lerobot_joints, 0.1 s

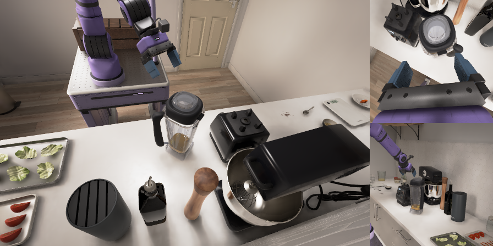R joints 1 -1 29 127 20 12 -24, 686 190 1270, 57 38 -73, 57 -82 1, 94. Camera 1188 86 1580, -61 24 -75, 27 96 9
{"j1.pos": 1.0, "j2.pos": -0.9, "j3.pos": 29.3, "j4.pos": 126.7, "j5.pos": 19.5, "j6.pos": 11.6, "j7.pos": -23.9, "grip.pos": 100}

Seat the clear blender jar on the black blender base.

{"j1.pos": -0.6, "j2.pos": 0.3, "j3.pos": 29.4, "j4.pos": 133.1, "j5.pos": 27.0, "j6.pos": -4.0, "j7.pos": -27.9, "grip.pos": 100}
